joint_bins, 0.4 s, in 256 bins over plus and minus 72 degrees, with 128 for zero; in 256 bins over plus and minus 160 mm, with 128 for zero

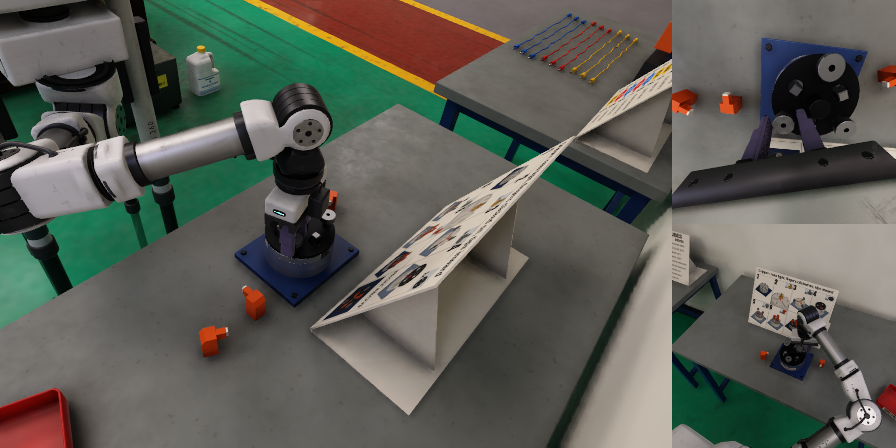R joints 39 107 -73 95 -71 104 -142, 721 102 943, 1 0 -100, -40 92 0, 35. Torso joints 466. Base. Camera 1065 -232 1467, -44 55 -71, 70 70 12

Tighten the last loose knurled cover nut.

127 125 131 128 125 131 93 33 128 128 128 128
